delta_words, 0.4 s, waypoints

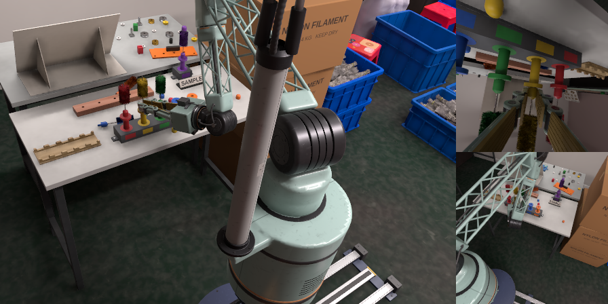R -206 969 1308, -84 24 49, -50 -1 -86, 18. Base. Camera 1858, 8 67 74, 99 -11 0

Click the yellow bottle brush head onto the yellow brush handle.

R down 5 tipright 1 close 18 B500500500
